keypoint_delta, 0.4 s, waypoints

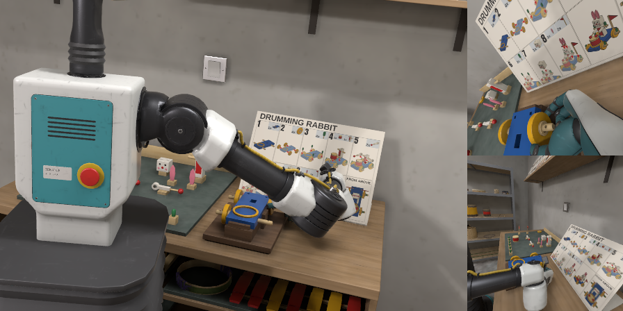R 173 626 1435, -94 27 19, 28 37 88, 32, tips 15 14 124, 14 78 125, 6 45 63, -10 43 56, -22 42 51. Base. Camera 690, 3 32 95, 100 -9 0

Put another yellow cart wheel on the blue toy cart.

R500500500498498494502503506t500494500i500506500m500500500r499500500l501499501 B500500500
